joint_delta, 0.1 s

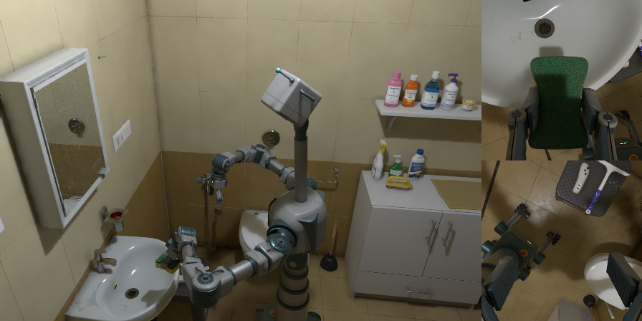R joints 102 32 -75 110 -84 97 -145, 455 -73 1035, 12 12 -99, 70 -71 0, 96. L joints 114 69 -109 124 71 -66 52, 504 290 937, 48 -6 -87, -14 -99 -1, 45. Torso joints 291. Base. Camera -251 1333 2162, 33 -80 -50, -92 -38 1

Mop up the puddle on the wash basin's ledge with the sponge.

R501501501504500500503500 L501501500503499498502499 B554514550
